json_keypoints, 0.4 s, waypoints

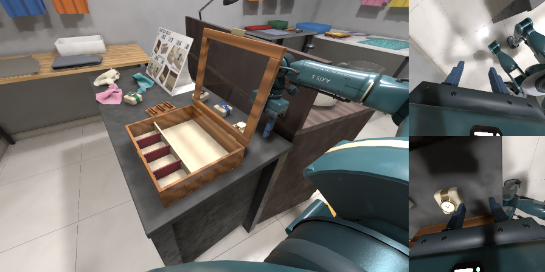R 383 -470 78, 0 12 -99, -100 2 1, 54. L 328 239 234, 0 0 -100, -76 -65 0, 56. Base. Head -34 40. Camera 99 -48 442, 63 -43 -64, -56 -83 0
{"right": {"points": [383.3, -484.4, 197.2, 419.8, -471.1, 77.8, 346.1, -469.6, 78.2]}, "left": {"points": [327.6, 238.6, 353.5, 298.8, 214.1, 233.4, 357.3, 263.5, 233.7]}, "base": [0.0, 0.0, 0.000], "head": [-0.600, 0.699]}

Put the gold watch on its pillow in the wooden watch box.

{"right": {"points": [449.6, -481.9, 190.1, 486.4, -470.0, 70.9, 413.8, -466.4, 71.0]}, "base": [0.0, 0.1, 0.000]}
